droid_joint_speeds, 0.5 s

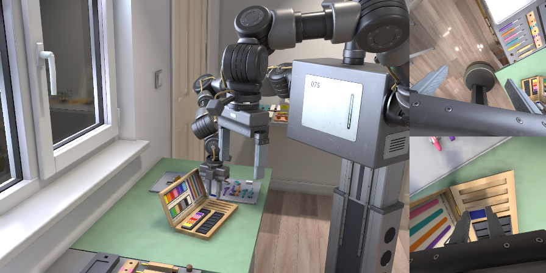R joints 53 74 -94 129 -62 -32 107, 265 -418 70, 1 0 -100, -50 86 0, 30. L joints 129 10 -128 75 -72 44 149, 599 177 457, 0 0 -100, 0 -100 0, 110. Torso joints 807. Base. Camera 1089 809 756, -51 -81 -29, -85 53 2

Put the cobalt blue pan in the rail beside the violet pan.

[0.14, -0.36, 0.03, -0.32, -0.14, 0.13, 0.08, 0.75, 0.00, 0.00, 0.00, 0.00, 0.00, 0.00, 0.00, 0.00, -0.002, 0.000, 0.000, 0.000]
